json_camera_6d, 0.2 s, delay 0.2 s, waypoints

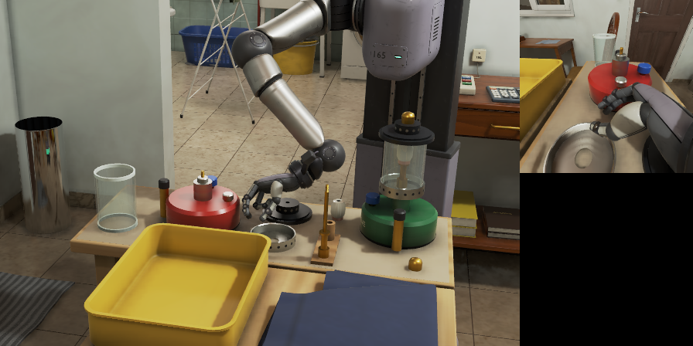R -8 87 1591, -39 85 -35, -87 -21 46, 22, tips 12 22 105, 20 57 105, 5 57 105, -8 34 55. Base. Camera 720, 2 -93 -37
{"arm": {"position": [-0.008, 0.087, 1.591], "rotation": [-0.317, -0.480, -0.818, -0.866, -0.206, 0.457], "gripper": 0.022, "thumb": [0.012, 0.022, 0.105], "index": [0.020, 0.057, 0.105], "middle": [0.005, 0.057, 0.105], "ring": [-0.008, 0.034, 0.055]}, "base": [0.000, 0.000, 0.000]}

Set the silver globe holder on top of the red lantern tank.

{"arm": {"position": [-0.012, 0.117, 1.597], "rotation": [-0.317, -0.480, -0.818, -0.866, -0.206, 0.456], "gripper": 0.007, "thumb": [0.013, 0.030, 0.103], "index": [0.020, 0.053, 0.105], "middle": [0.005, 0.053, 0.104], "ring": [-0.009, 0.034, 0.055]}, "base": [0.000, 0.000, 0.000]}
